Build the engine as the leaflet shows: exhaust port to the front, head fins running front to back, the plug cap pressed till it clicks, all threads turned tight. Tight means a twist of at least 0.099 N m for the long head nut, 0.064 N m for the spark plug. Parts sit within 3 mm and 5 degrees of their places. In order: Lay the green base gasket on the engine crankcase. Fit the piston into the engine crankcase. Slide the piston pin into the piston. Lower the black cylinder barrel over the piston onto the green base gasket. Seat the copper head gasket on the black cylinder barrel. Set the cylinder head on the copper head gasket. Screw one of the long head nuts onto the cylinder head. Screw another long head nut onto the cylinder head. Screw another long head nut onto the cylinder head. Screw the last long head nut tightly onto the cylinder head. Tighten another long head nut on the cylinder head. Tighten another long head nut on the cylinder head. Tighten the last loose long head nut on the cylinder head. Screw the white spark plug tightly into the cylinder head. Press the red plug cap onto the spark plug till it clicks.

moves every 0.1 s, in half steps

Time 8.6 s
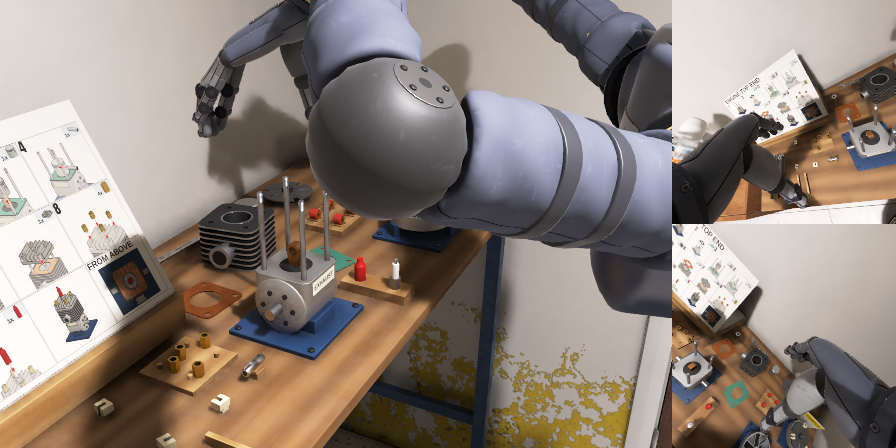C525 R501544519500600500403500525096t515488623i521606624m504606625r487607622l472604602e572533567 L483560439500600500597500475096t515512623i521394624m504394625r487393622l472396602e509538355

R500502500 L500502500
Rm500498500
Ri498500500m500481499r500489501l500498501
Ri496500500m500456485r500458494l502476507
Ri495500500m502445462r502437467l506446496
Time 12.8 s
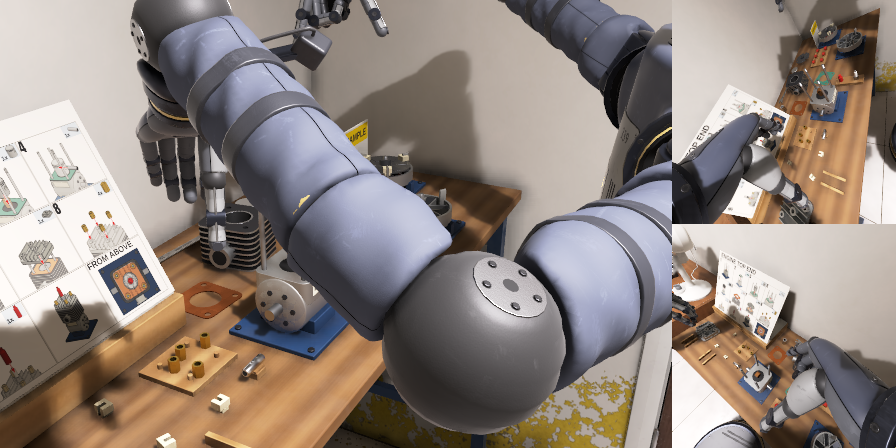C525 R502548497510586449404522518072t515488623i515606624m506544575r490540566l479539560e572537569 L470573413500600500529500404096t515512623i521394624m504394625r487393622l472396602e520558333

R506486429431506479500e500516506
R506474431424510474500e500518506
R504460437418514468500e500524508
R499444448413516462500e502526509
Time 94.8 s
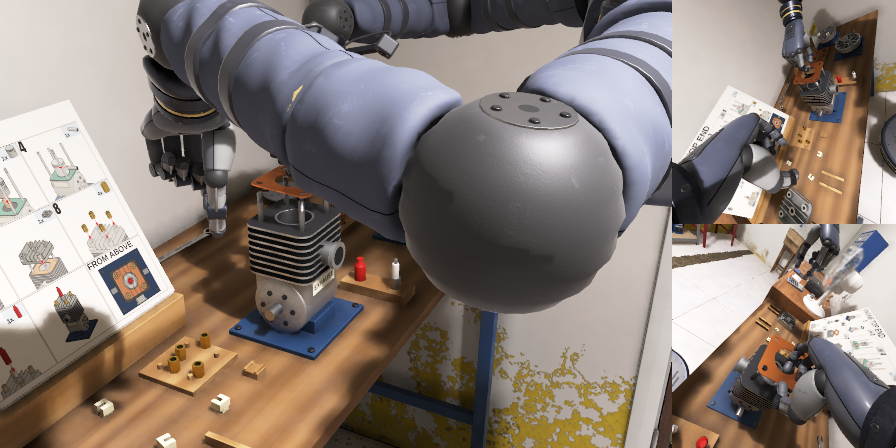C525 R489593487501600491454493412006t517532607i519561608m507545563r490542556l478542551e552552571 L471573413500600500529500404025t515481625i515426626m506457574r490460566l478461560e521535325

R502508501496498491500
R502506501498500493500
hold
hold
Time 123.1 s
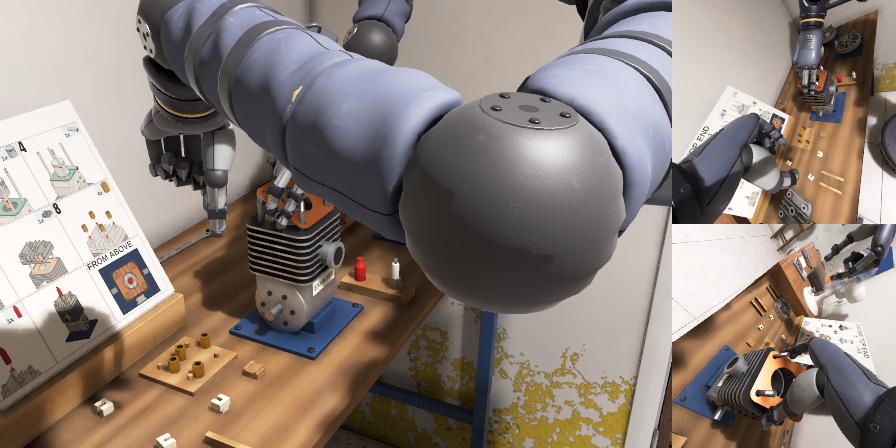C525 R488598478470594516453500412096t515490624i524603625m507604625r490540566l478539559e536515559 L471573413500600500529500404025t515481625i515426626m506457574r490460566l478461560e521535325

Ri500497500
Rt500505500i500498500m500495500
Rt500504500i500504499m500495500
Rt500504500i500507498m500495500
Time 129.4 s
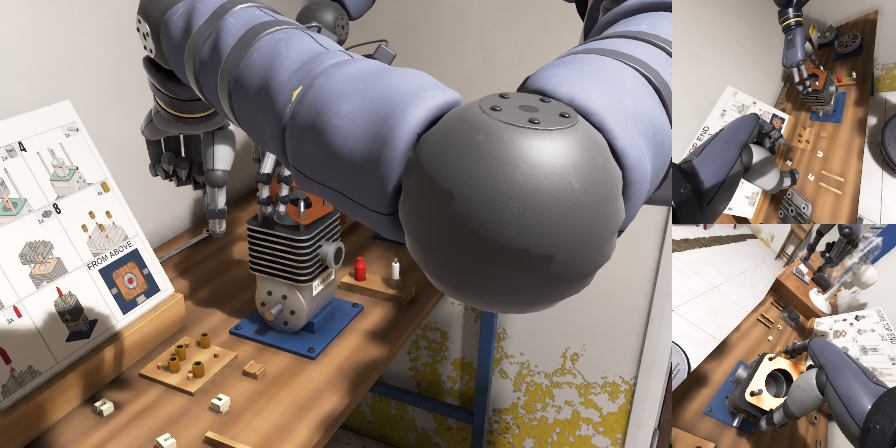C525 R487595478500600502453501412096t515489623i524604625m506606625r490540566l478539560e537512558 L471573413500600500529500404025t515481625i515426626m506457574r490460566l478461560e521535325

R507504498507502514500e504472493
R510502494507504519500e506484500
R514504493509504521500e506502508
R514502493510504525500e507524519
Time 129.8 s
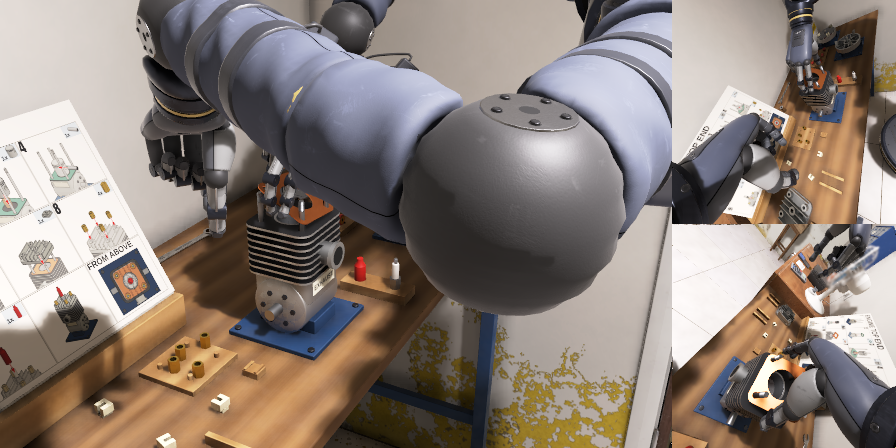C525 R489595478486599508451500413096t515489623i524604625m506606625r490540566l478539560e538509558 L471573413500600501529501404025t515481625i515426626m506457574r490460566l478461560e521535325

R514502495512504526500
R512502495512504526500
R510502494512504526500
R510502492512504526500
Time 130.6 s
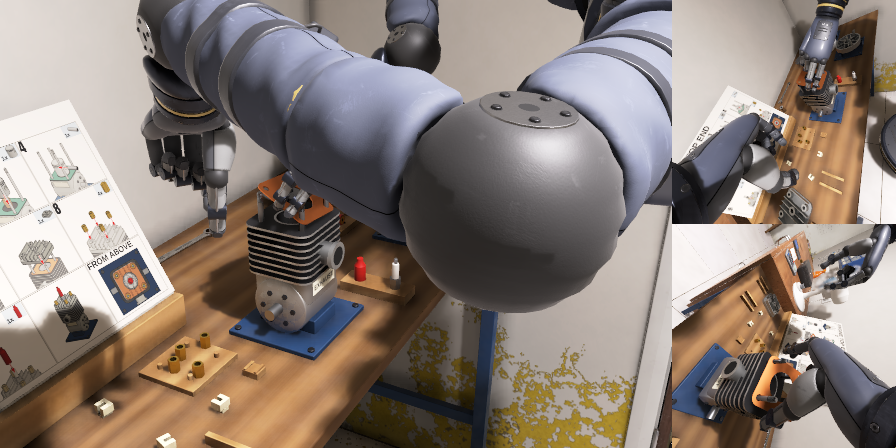C525 R492594476455586524447495416096t515489623i524604625m506606625r490540566l478539560e535524560 L471573413500600500529500404025t515481625i515426626m506457574r490460566l478461560e521535325

R502502499504500507500
hold
hold
hold
R502506501
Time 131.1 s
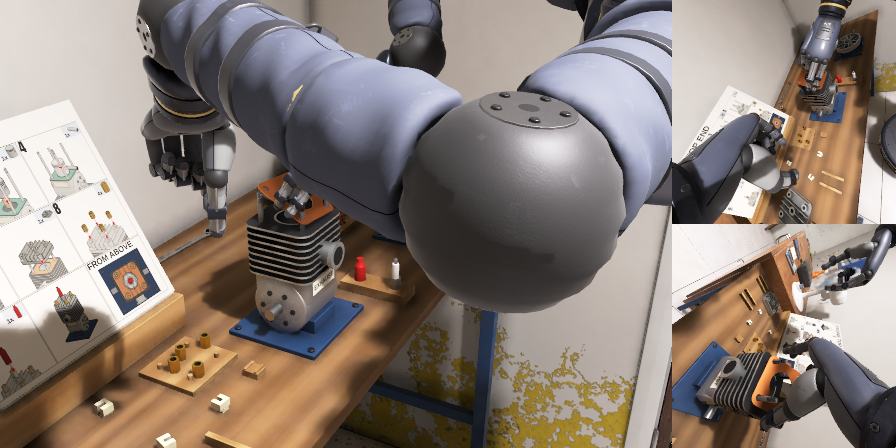C525 R493594476453585525447495416096t515489623i524604625m506606625r490540566l478539560e535525559 L471573413500600500529500404025t515481625i515426626m506457574r490460566l478461560e521535325

R502508501498500499500
R502512501496500501500
R499514502
R501516502496498501500
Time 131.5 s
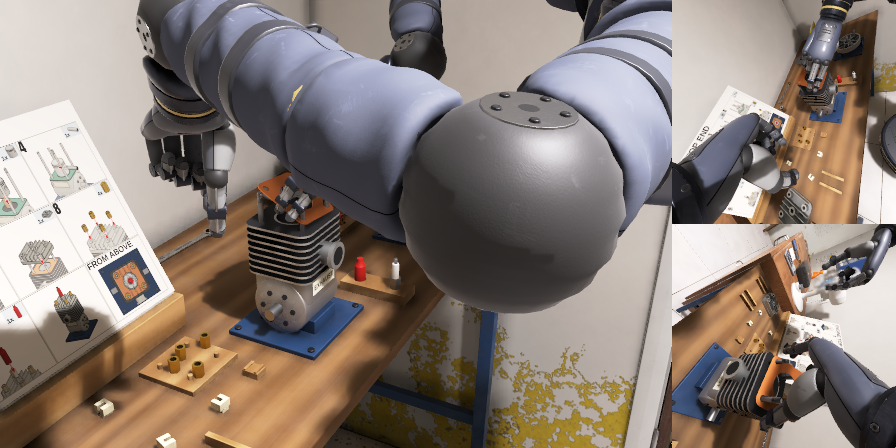C525 R493596476453585523447494416096t515489623i524604625m506606625r490540566l478539560e535527560 L471573413500600500529500404025t515481625i515426626m506457574r490460566l478461560e521535325

R501516502495498503500e508508508
R501518502495500503500
R502516501495500503500
R500512500
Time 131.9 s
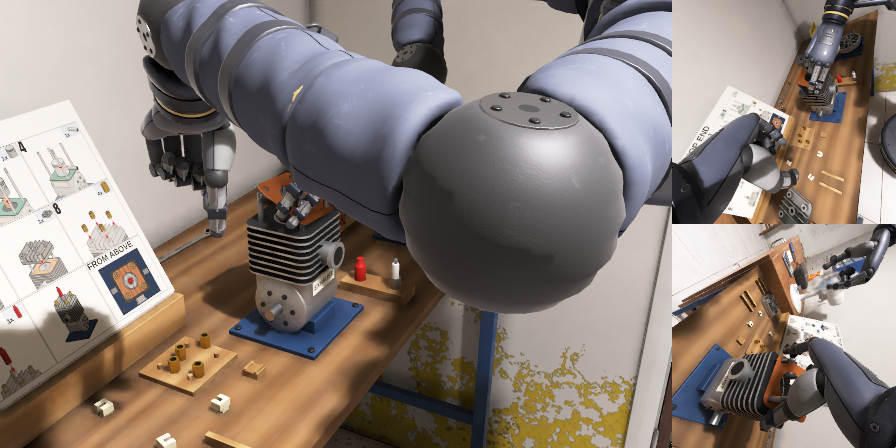C525 R493599476451585520447489416096t515489623i524604625m506606625r490540566l478539560e537531562 L471573413500600500529500404025t515481625i515426626m506457574r490460566l478461560e521535325

R500508500
hold
hold
hold
Rt500509501i500495500m500494500
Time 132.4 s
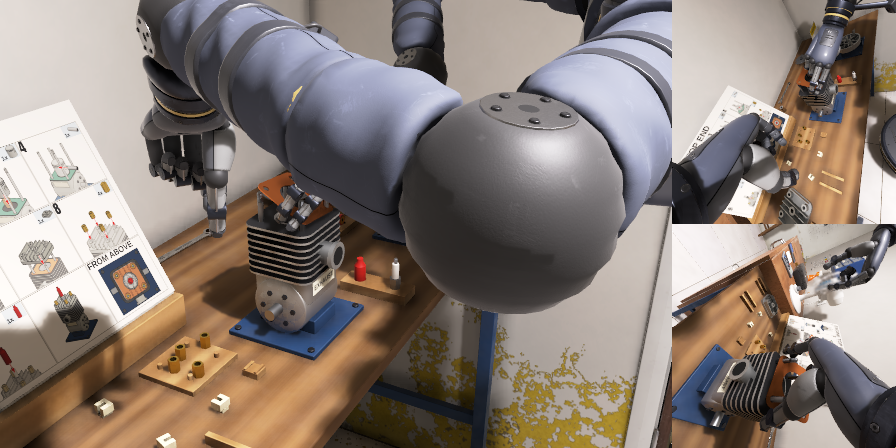C525 R493600476451585520447489416096t515489623i524604625m506606625r490540566l478539560e537532562 L471573413500600500529500404025t515481625i515426626m506457574r490460566l478461560e521535325

Ri500495500
Rt499508501i500497500m500494500
Rt499506500i500505498m500494500
Rt500505500m500494500
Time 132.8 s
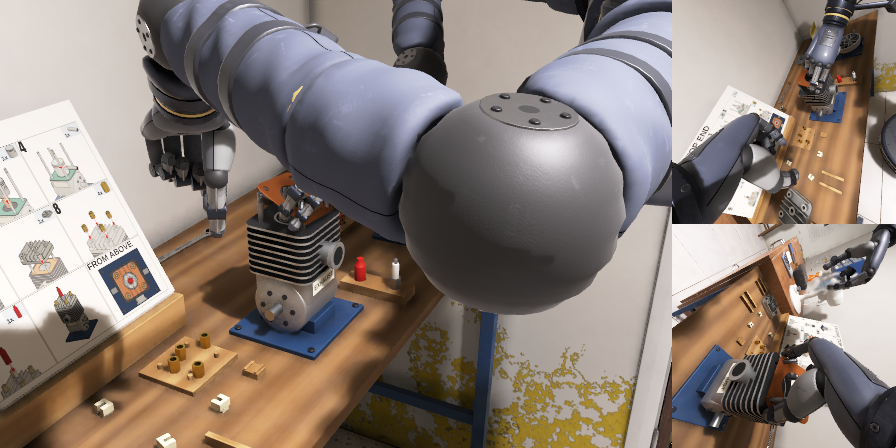C525 R493600476451585520448489416085t515498624i524598627m506598625r490540566l478539560e537532562 L471573413500600501529500404025t515481625i515426626m506457574r490460566l478461560e521535325

Rt500499500m500494500
Rt500510501i500499500r500500499l501500499
Rt500522501i500492502m500489500r500500497l501500497
Rt501532499i499489502m500484500
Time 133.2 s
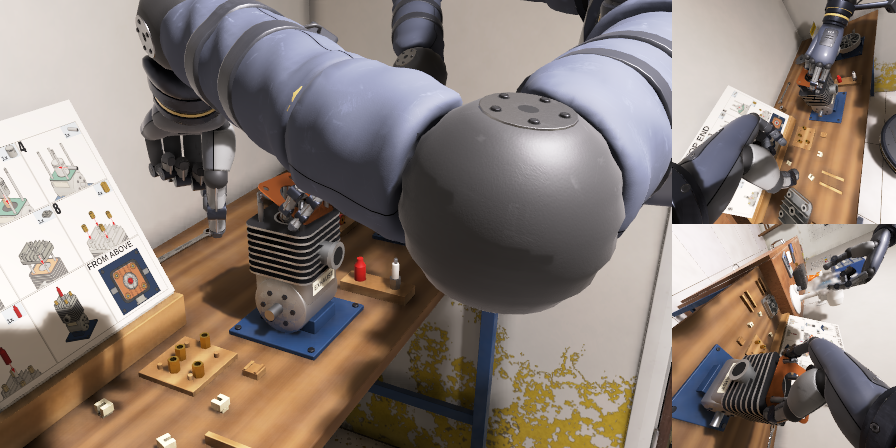C525 R493600476451585520448489416082t515500625i524598627m506597625r490540565l479539559e537532562 L471573413500600500529500404025t515481625i515426626m506457574r490460566l478461560e521535325

Rr500500497l501500497
Rt502530498i498491501m500484499r500500497l501500497
Rt503529498
Rr500500497l500500498
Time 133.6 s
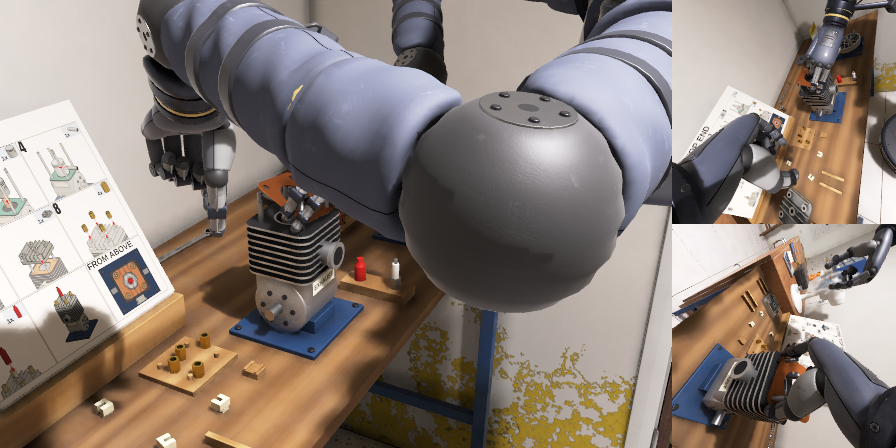C525 R493600476451585520447490415078t515503625i524595627m507596625r490540561l479539555e537532562 L471573413500600500529500404025t515481625i515426626m506457574r490460566l478461560e521535325

R498498499498500501500
Rm499484499r500501497l500500498
hold
Rm501512499l500501498
hold
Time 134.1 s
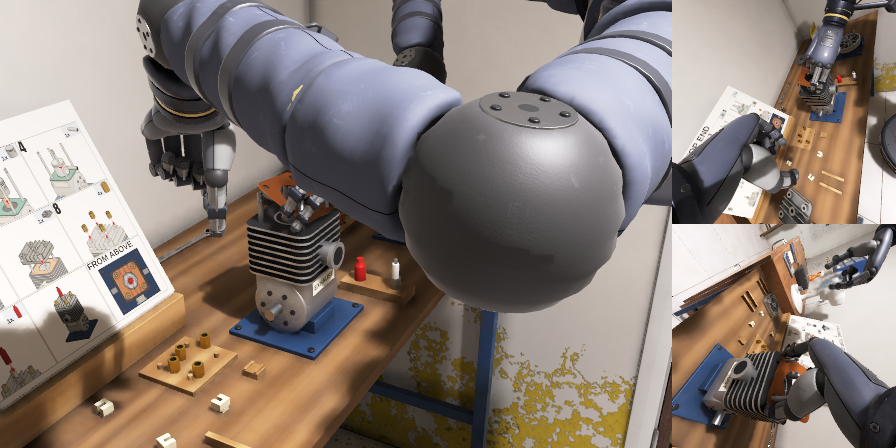C525 R493600476452585520448490415078t515503625i525595627m507597626r490541558l479540552e537531562 L471573413500600500529500404025t515481625i515426626m506457574r490460566l478461560e521535325

R499500498m502512498
Rt502526498i497490502m501512497
Rt503526498i497489502m500511498
Rm500507499
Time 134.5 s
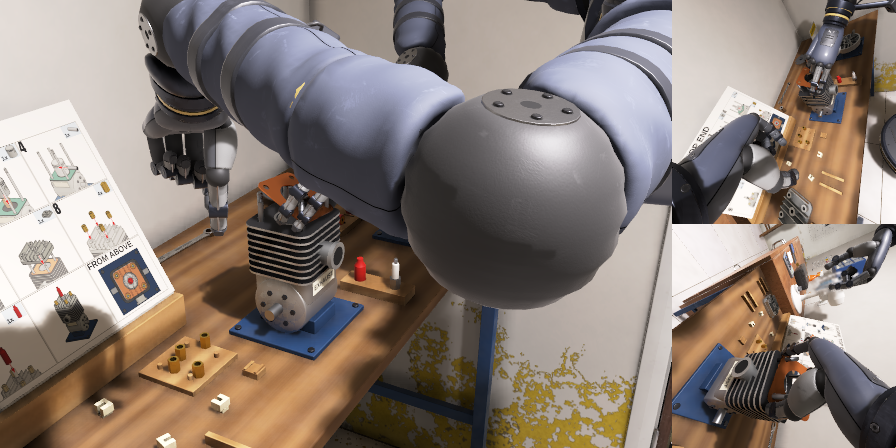C525 R494600477451585520448490415086t514505625i525597627m508615623r490541557l479540552e537532562 L472573414500600500529500404025t515481625i515426626m506457574r490460566l478461560e521535325

Rm500504500
hold
hold
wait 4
R493498494501500498500
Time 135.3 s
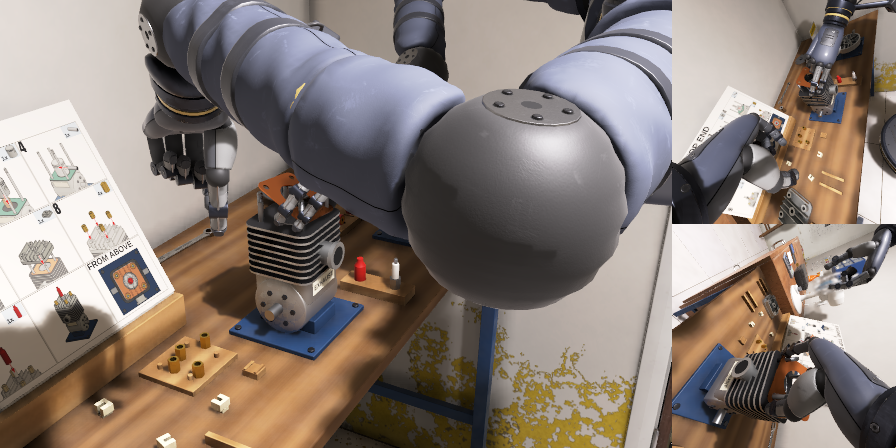C525 R494600477451585519448489415088t515505625i525597627m508619623r490541557l479540552e537532562 L472573414500600500529500404025t515481625i515426626m506457574r490460566l478461560e521535325

R493496494501500496500
R493496494500502494500
R493496494500502492500
R491494494503500490500
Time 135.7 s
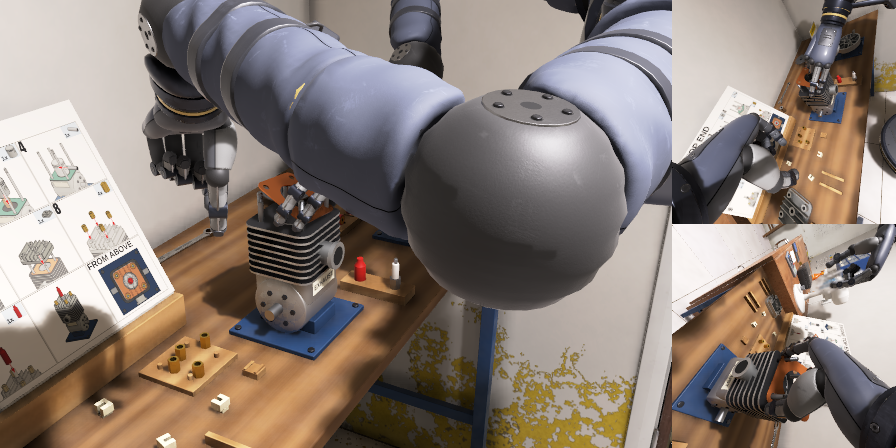C525 R494600477456587520447493415088t515505625i525597627m508619623r490541557l479540552e537529561 L472573413500600500529500404025t515481625i515426626m506457574r490460566l478461560e521535325

R491494495503500490500
R490500499503502490500
R492498498500502492500m500504499
R492496498500502492500
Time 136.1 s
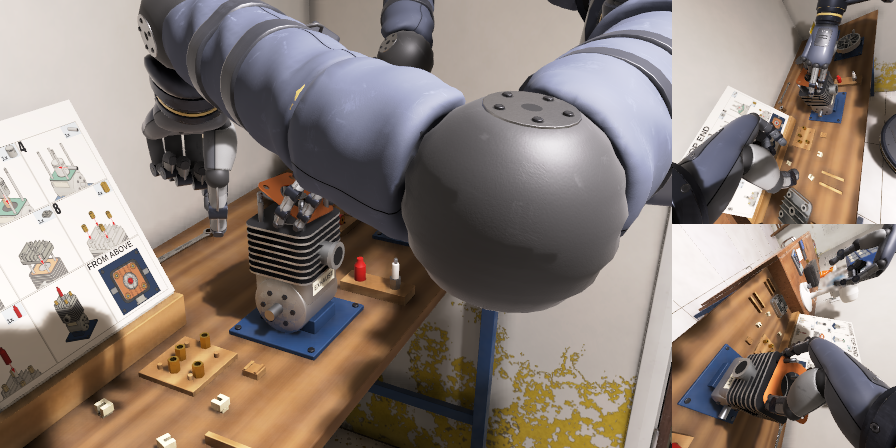C525 R493599476462590522447499415082t517510625i525595627m508620623r490541557l479540552e535524559 L472573413500600500529500404025t515481625i515426626m506457574r490460566l478461560e521535325

Rt500521498
R492496498501500496500
hold
R494498498502502501500
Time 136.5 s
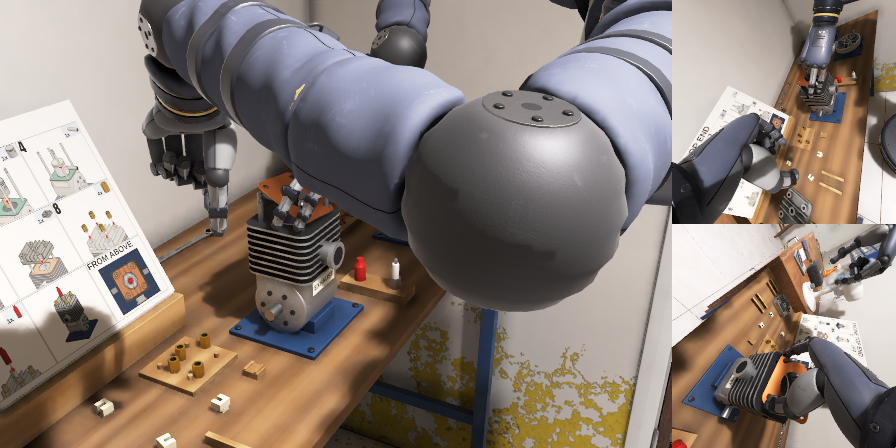C525 R493598476465591522448501415083t518510625i525595627m508622622r490541557l479540552e535522559 L472573413500600500529500404025t515481625i515426626m506457574r490460566l478461560e521535325

Rt498521497
Ri497490501
Rt498515499i498493501
Rt500505500i499498500
Rt500499500i500501500
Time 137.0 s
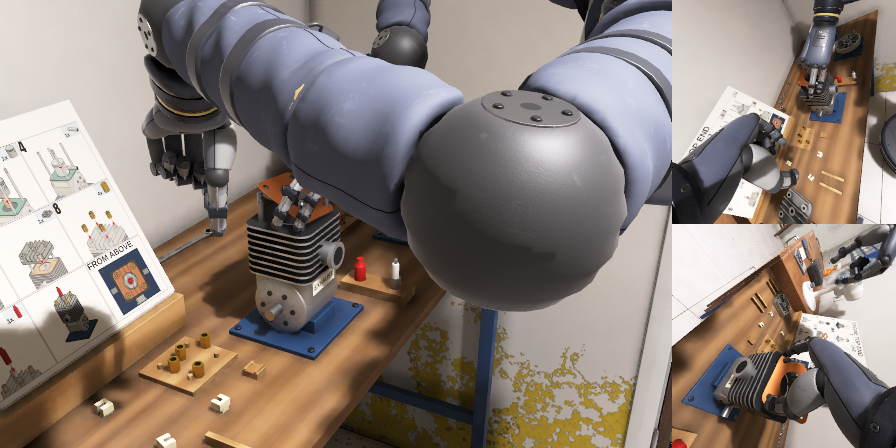C525 R493598476465591523447501415085t518509625i526595627m508622622r490541557l479540552e535522558 L471573413500600500529500404025t515481625i515426626m506457574r490460566l478461560e521535325

Rt500498500i500502500
Rt500498500i500502500
Rt500498499
Rt498488498i499504499m499493502r500500502l500500503
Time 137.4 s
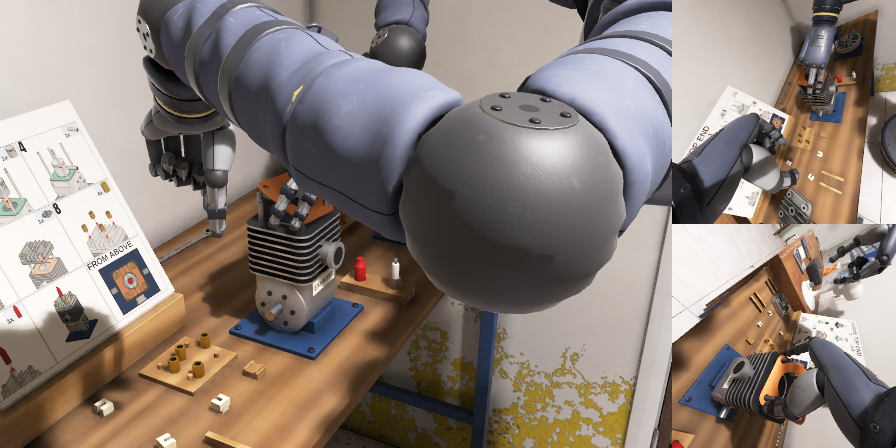C525 R492598476465591523447501415090t518505625i526598627m508622622r490541557l479540552e534521558 L471573413500600500529500404025t515481625i515426626m506457574r490460566l478461560e521535325

Rt498479497i498507498m499489503r499501505l500499503
Rt497481497i498507497m499488502r500499506l500499506
Rt498492499m499492502r500499503
Rt499501500i500502499m499495501r500500502l501500504
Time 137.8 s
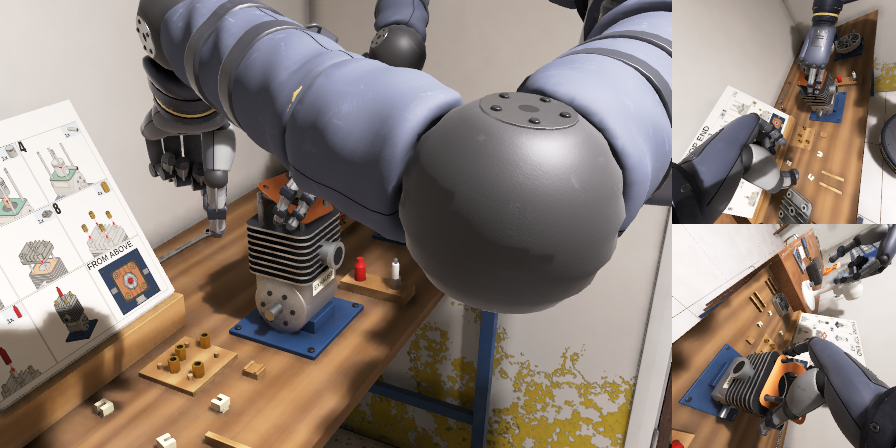C525 R492598476465591523447501415096t515486622i523602625m507609625r490540563l478539558e534521558 L471573413500600500529500404025t515481625i515426626m506457574r490460566l478461560e521535325

Rr500500502
R500502500m500498500
R500500500r500500502
R500498500
R500492500498500499500
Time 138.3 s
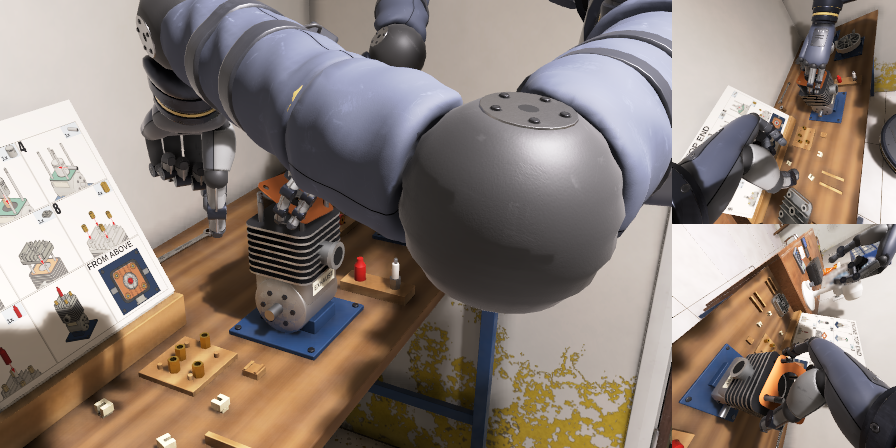C525 R492598476465591523447501415096t515488623i524601626m507607625r490540566l479539559e534521558 L471573413500600500529500404025t515481625i515426626m506457574r490460566l478461560e521535325

R500484500499500498500m500499500
R500476500496500493500e510460501
R499466502492500490500e516450500
R497458503490500485500
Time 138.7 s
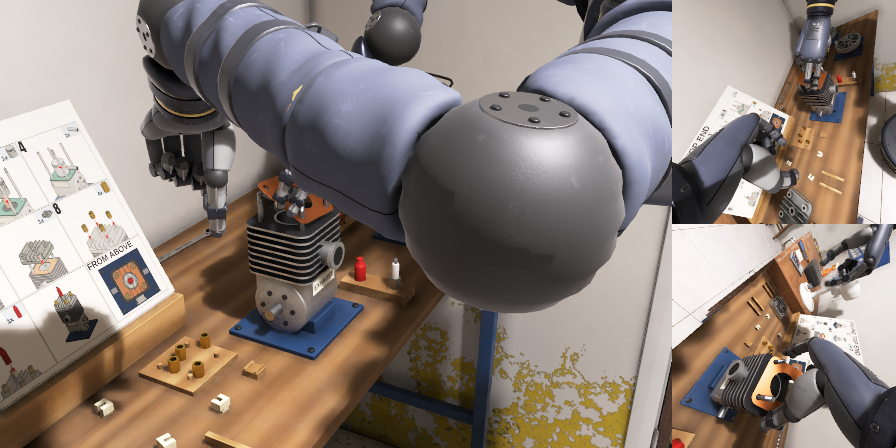C525 R493592476469593520447501415096t515488623i524601626m507606625r490540566l479539559e537515559 L471573413500600500529500404025t515481625i515426626m506457574r490460566l478461560e521535325

R497454503489500480500
R498456501489500480500
R498464501488500482500
R498474499491500487500
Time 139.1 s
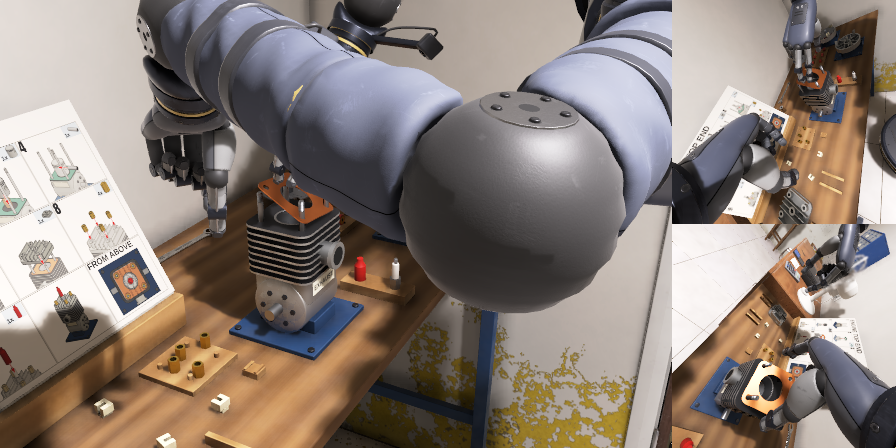C525 R492583476482598512447501415096t515488623i524601626m507606625r490540566l479539559e541505559 L471573413500600500529500404025t515481625i515426626m506457574r490460566l478461560e521535325

R498484499496500491500
R500494500497500495500
hold
hold
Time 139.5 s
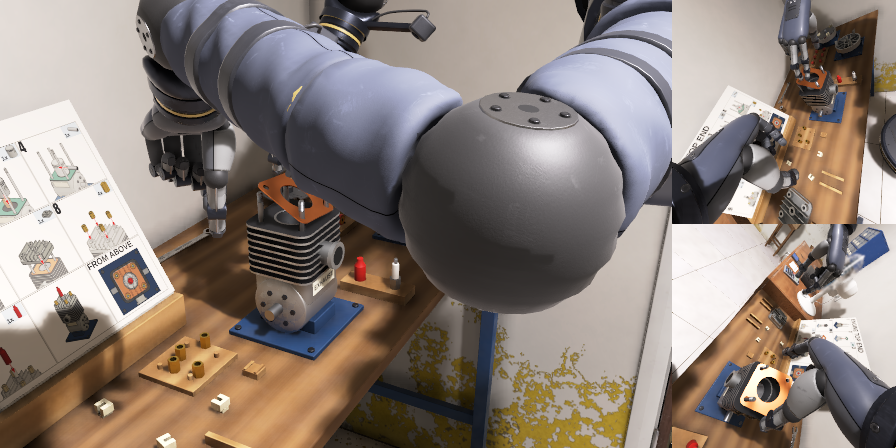C525 R492580476486599509447501415096t515488623i524601626m507606625r490540566l479539559e542503560 L471573413500600500529500404025t515481625i515426626m506457574r490460566l478461560e521535325

hold
hold
R499502510 L504504509500504500500t500503500i500497500
R496500524500502500500 L508506525498508499500t500511500i500488500
R489498543499504498500 L515510545496516499500t500519500i500481500
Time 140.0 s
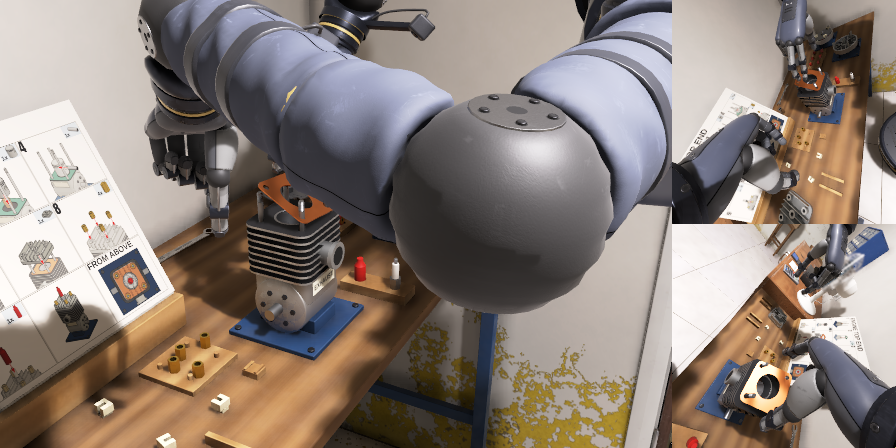C525 R492580478486599510447501415096t515488623i524601626m507606625r490540566l479539559e544504561 L472573415500600500526500403031t515485625i515421626m506457574r490460566l478461560e519535326

R485498562499504496500e539500531 L520512565496524499500t501522500i500479500
R480496582497506495500e549508540 L525516583494530498500t500521498i500483499
R477496593497506497500e556520546 L529518595494534500500i500489498
R476494599497506497500e556530546 L531520601494536500500
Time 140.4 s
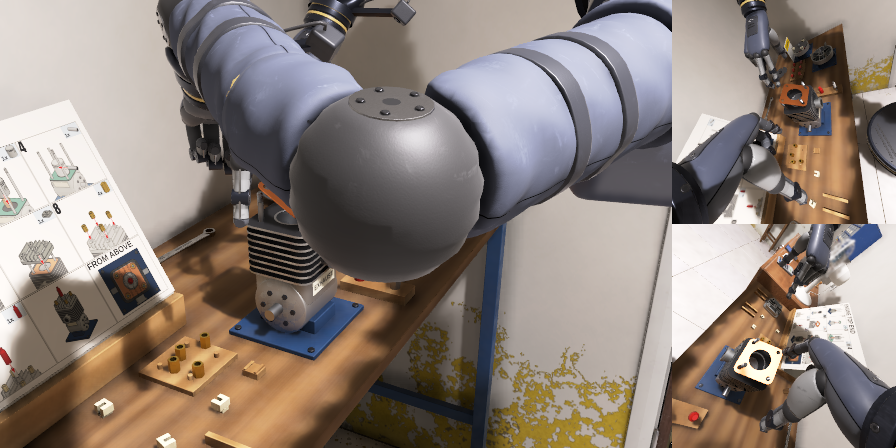C525 R488579494489599508443501418096t515488623i524601626m507606625r490540566l479539559e554506569 L477576432500600496505496400068t515510624i515398625m506457574r490460566l478461560e506537338

R478494600497506495500e552530539 L533520602494536500500
R478494600497506495500e546526531 L531520601494536500500
R476494599497506495500e539524525 L531520599496536501500
R476494599497508495500e532526521 L532520598496536501500
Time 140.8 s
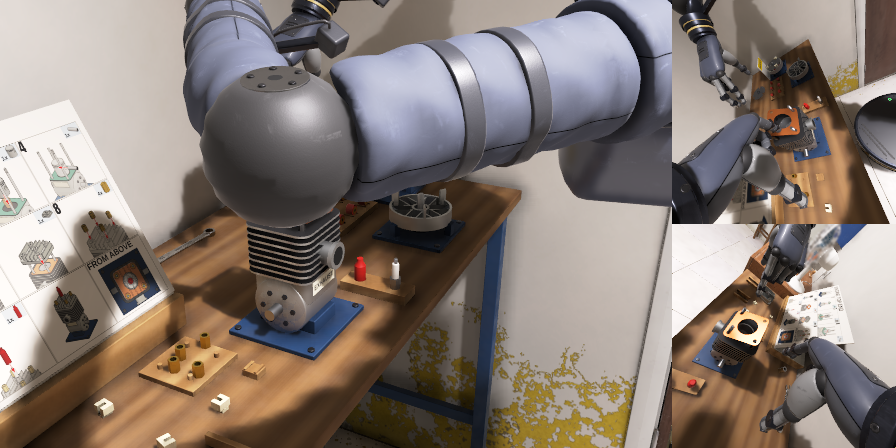C525 R483577516493600506440501420096t515488623i524602626m507606625r490540566l479539559e563513577 L484580454498600491478491403071t515512623i515395624m506457574r490460566l478461560e492539358

R476494599497508495500e525520515 L532520596495536503500
R476494599497506497500e520516511 L529518586495532503500
R476494599497506497500e511514507 L524514573497526503500
R476494599497506495500e503510503 L516510550498518501500
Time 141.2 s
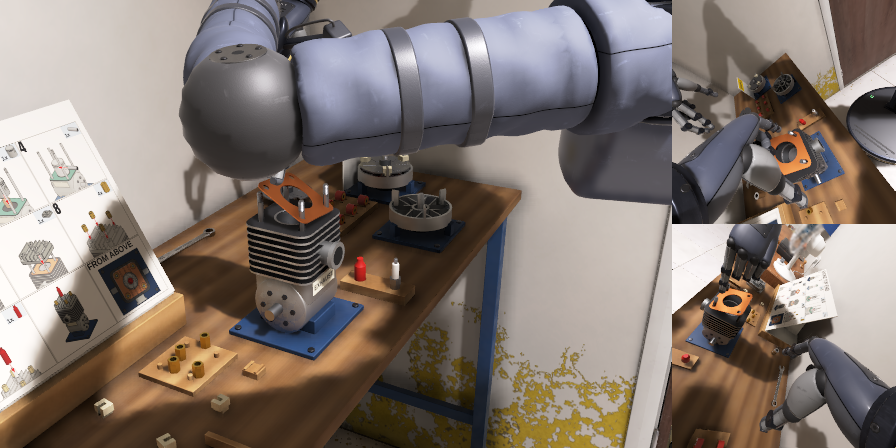C525 R478575538497600503436500424096t515488623i524602626m507606625r490540566l479539559e567518579 L490583473494599488455487411071t515512623i515395624m506457574r490460566l478461560e486540380

R477492595497506495500e498506499 L511508530500512500500
R478494581499506498500
R482496566499506498500 L501502502500500500500
R488498546
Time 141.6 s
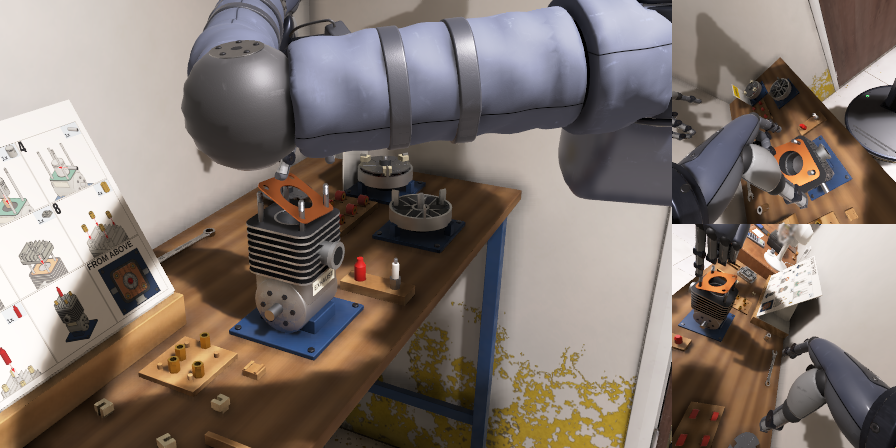C525 R473574556499600500432500426096t515488623i524602626m507606625r490540566l479539559e566520579 L491584477494599488451486414071t515512623i515395624m506457574r490460566l478461560e485540385

R492498531501502498500
hold
R499502502500500500500 L501502498
hold
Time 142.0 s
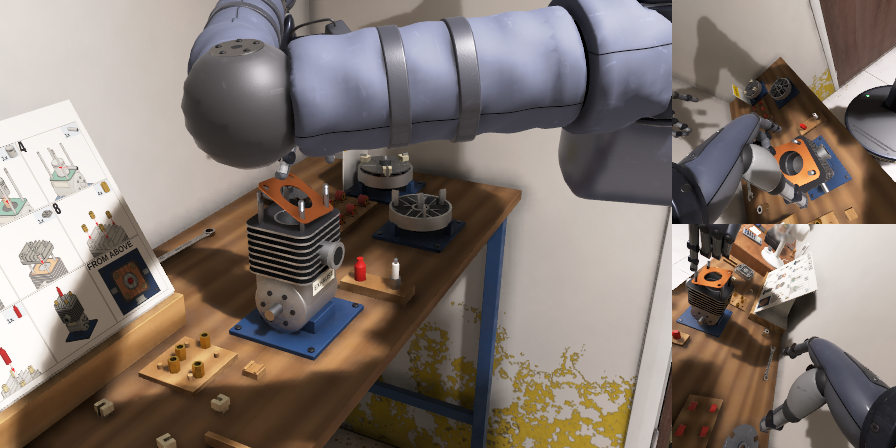C525 R472573560500600500432500427096t515488623i524602626m507606625r490540566l479539559e565520579 L491584477494599488451486414071t515512623i515395624m506457574r490460566l478461560e485540385

R502502501
hold
hold
hold
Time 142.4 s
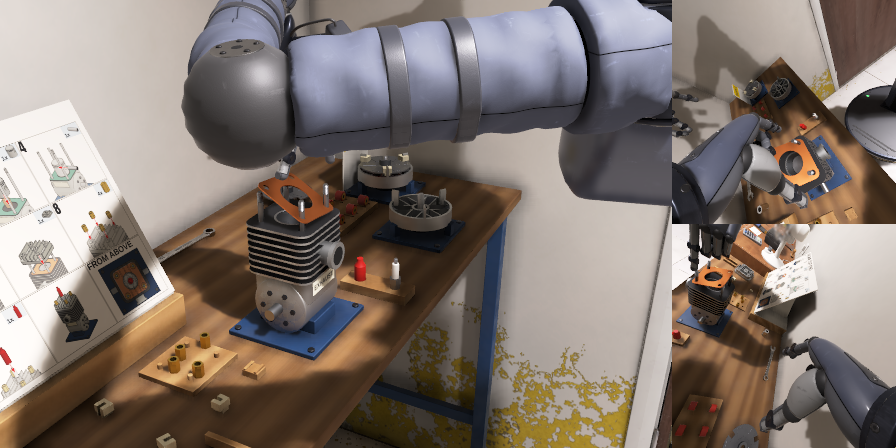C525 R472573560500600500432500427096t515488623i524602626m507606625r490540566l479539559e565521579 L491584477494599488451486414071t515512623i515395624m506457574r490460566l478461560e485540385

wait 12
Li500499500
hold
hold
hold
hold
hold
hold
Ri500503499 Lt500493501i500508501
Lt500488501i500512501
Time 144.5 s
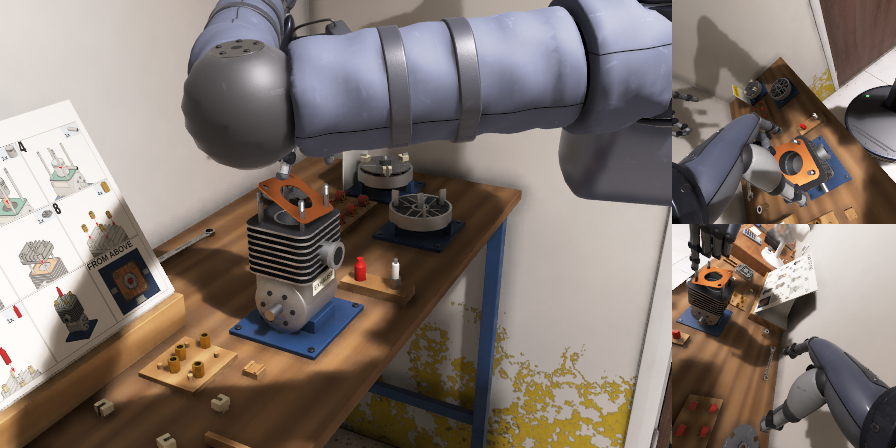C525 R472573560500600500432500427096t515488623i524603625m507606625r490540566l479539559e565521579 L491584477494599488451486414064t515508624i515402626m506457574r490460566l478461560e485540385

Lt500486501i500512501
Lt500489497i500506498
Lt500489491i500508489
Lt501487483i501510483
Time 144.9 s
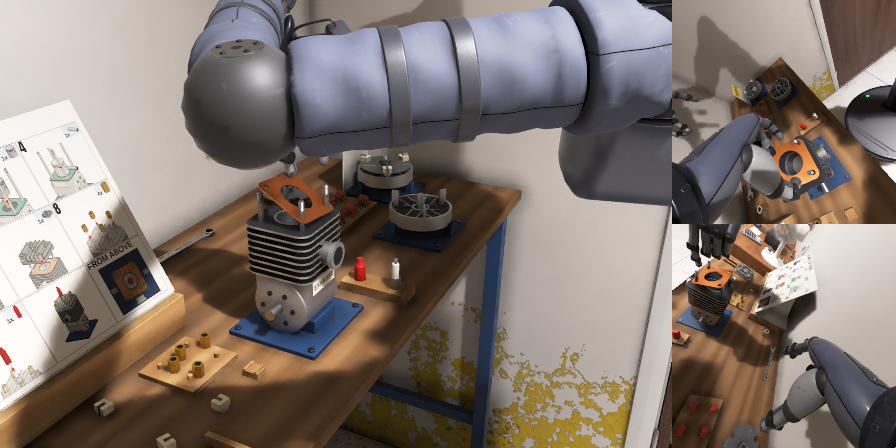C525 R472573560500600500432500427096t515488623i524604625m507606625r490540566l479539559e565521579 L491584477494599488451486414040t515491619i515416620m506457574r490460566l478461560e485540385

Li501510485
Lt501489491i501510492
Lt499499499i499500500
Lt500493498i501506497m500500498r500500498l500499498
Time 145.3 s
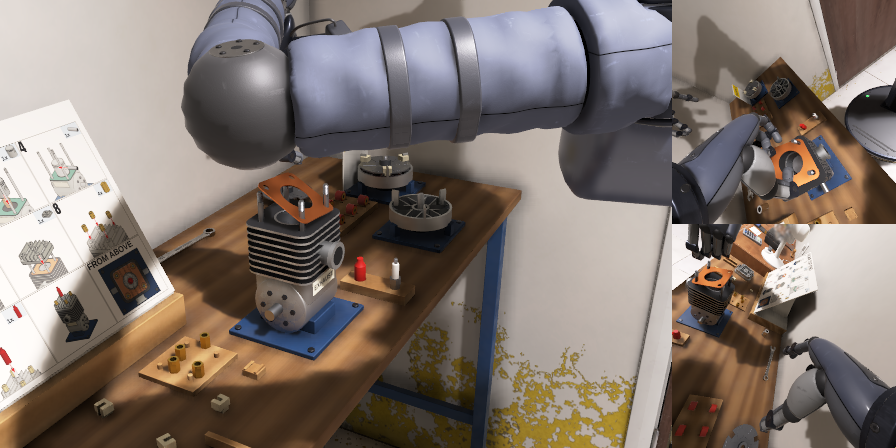C525 R472573560500600500432500427096t515488623i524604625m507606625r490540566l479539559e565521579 L491584477494599488451486414026t516482608i516424609m506457574r490460566l478461560e485540385

Lt501497499i501504499m499500500r499500500l501500500
Lt501496499i500502499m500500501r500500501
Li500502501m500500501r500500501l500500501
Lt500498499i501505498m500500499r500500499l500500499
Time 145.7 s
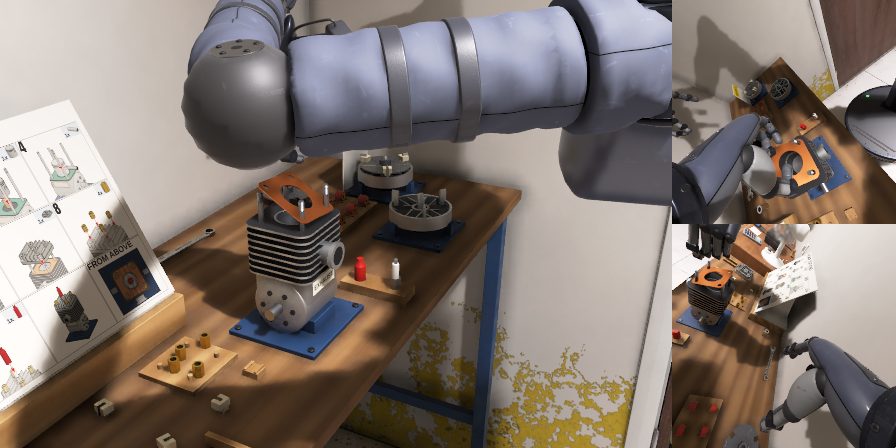C525 R472573560500600500432500427096t515488623i524604625m507606625r490540566l479539559e565521579 L491584477494599488451486414019t517477607i517429608m506457574r490460566l479461559e485540385

Lt500502500i500502500m500499500r500500499l500500501
Lt500498499i500503499m500500499l501500500
L500502500499502502500t500500501i499498501m500500501r500500501l500500501
Lt500499500
L501504502499506504500
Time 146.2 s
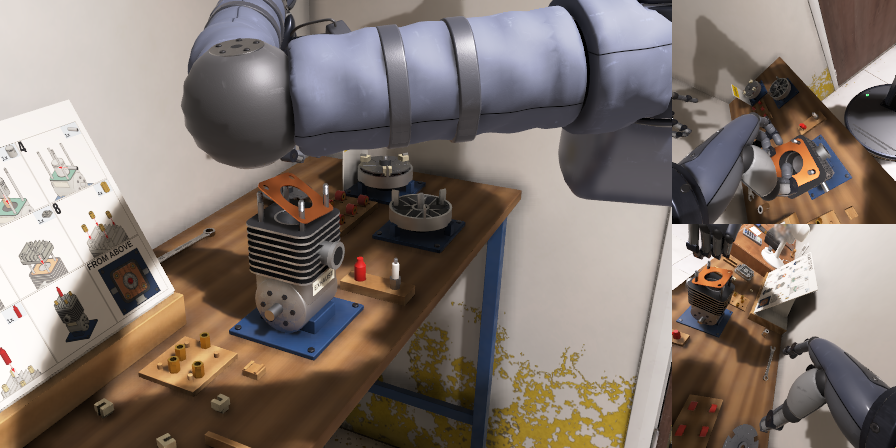C525 R472573560500600500432500427096t515488623i524604625m507606625r490540566l479539559e565521579 L491584477493599488450486414018t517476606i517430608m506457574r490460566l479461560e485540385

L502508507498508508500i500499500
L502510509497512510500
L504510509497514512500
L504510509496514514500
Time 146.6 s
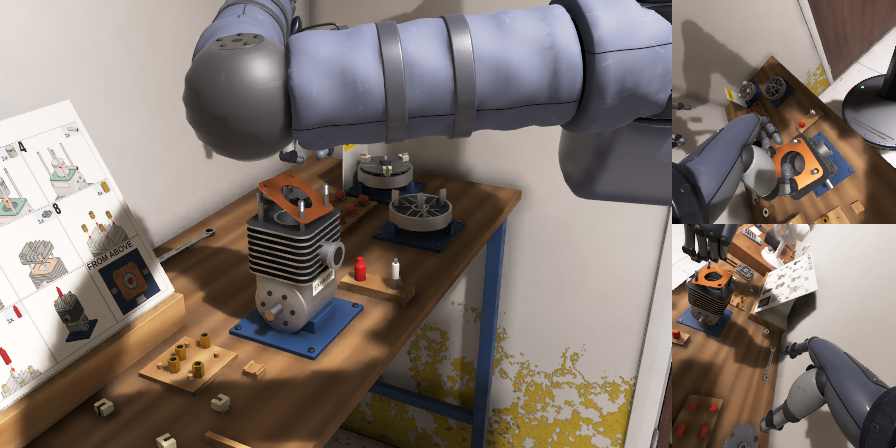C525 R472573560500600500432500427096t515488623i524604625m507606625r490540566l479539559e565521579 L491586478485598487445481419018t517476606i517429608m506456575r490460566l478461560e485540388

L504512509496516514500
L504512509496516514500
L504512509498516514500
L504512509498514514500
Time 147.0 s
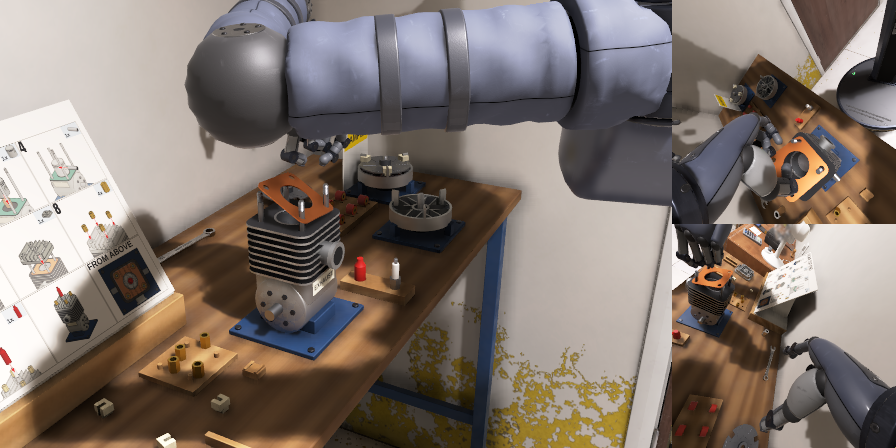C525 R472573560500600500432500427096t515488623i524604625m507606625r490540566l479539559e565521579 L492588480473596487438473427018t517476606i517429608m506456575r490460566l478461560e484539392

L504512509498514514500
L504512509498514514500
L504512509500514515500
L504512509500514515500e499486510
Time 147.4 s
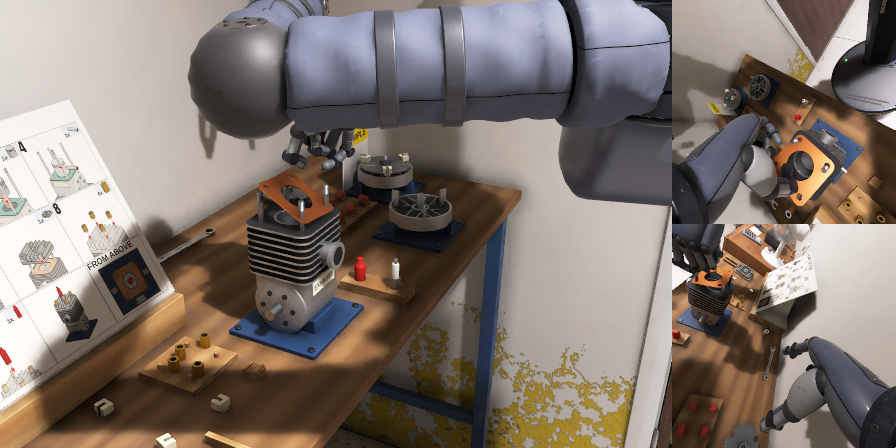C525 R472573560500600500432500427096t515488623i524604625m507606625r490540566l479539559e565521579 L492590483462592489434465433018t517476606i517429608m506456575r490460566l478461560e484538396

L504512509500514515500
L502510509501514513500
L502510507501512511500
L503508505502510509500
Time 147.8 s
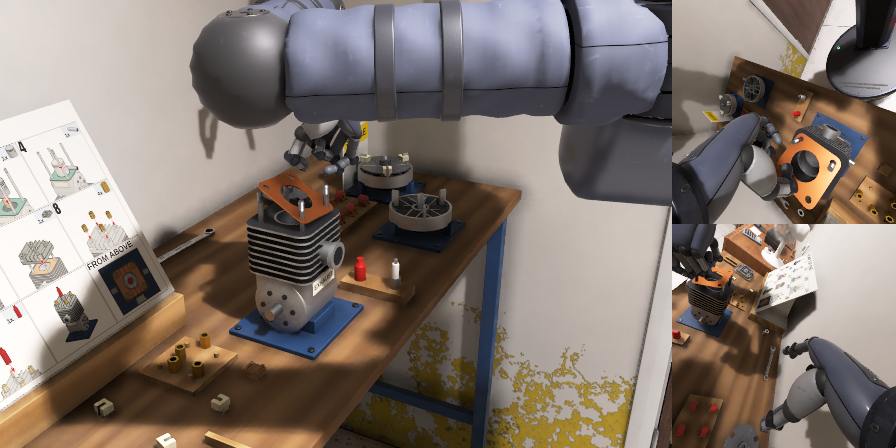C525 R472573560500600500432500427096t515488623i524604625m507606625r490540566l479539559e565521579 L492592485453588494431459440018t517476606i517429608m506456575r490460566l478461560e484537398

L501506502500506506500
hold
L500504500
hold
hold
